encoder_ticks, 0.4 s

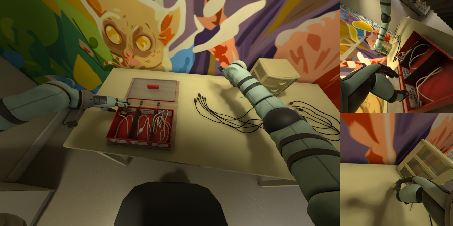R joints 68 34 -36 46 46 -95 119, 710 -355 25, 12 4 -99, 37 -93 0, 0, tips 27 65 79, 25 92 102, 5 34 54. L joints 37 86 -32 124 106 -43 -29, 468 235 128, 33 -5 -94, -24 96 -13, 47, tips 17 -20 105, 18 -73 106, 3 -86 105. Torso joints 171. Base. Head 2 44. Camera 187 3 533, 55 2 -84, 3 -100 -1
2827,2437,1642,2572,2569,972,3399,0,27,65,79,25,92,102,5,34,54,2470,3027,1687,3459,3250,1553,1715,47,17,-20,105,18,-73,106,3,-86,105,171,0,0,2048,2066,2549

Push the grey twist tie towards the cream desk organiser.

2826,2449,1626,2590,2603,923,3456,0,28,66,79,25,92,102,4,34,54,2471,3029,1689,3460,3252,1553,1715,46,17,-20,104,18,-72,106,3,-86,105,170,0,0,2048,2065,2547
